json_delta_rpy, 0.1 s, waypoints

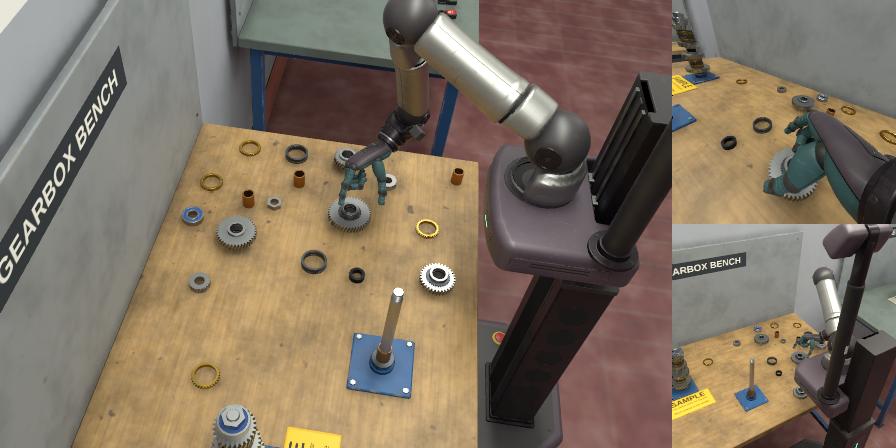R 402 -90 94, -6 56 -83, 93 32 15, 56, tips 15 -1 124, 15 95 126, 6 44 74, -10 40 66, -22 39 60. Base. Camera 389 967 1236, 4 -65 -76, -99 -14 6

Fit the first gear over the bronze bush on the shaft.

{"arm": {"position": {"x": 5.2, "y": -39.6, "z": -7.4}, "rotation": {"roll": 0.1, "pitch": -0.6, "yaw": -2.4}, "thumb": {"thumb_x": 0.1, "thumb_y": -1.4, "thumb_z": -0.1}, "index": {"index_x": 0.3, "index_y": -0.4, "index_z": -0.1}, "middle": {"middle_x": 0.2, "middle_y": -0.2, "middle_z": -0.1}, "ring": {"ring_x": -0.1, "ring_y": 0.7, "ring_z": -0.7}, "little": {"little_x": 0.3, "little_y": 0.0, "little_z": 0.0}}, "base": {"forward": -0.1, "left": 0.3, "turn_left": 0.0}}
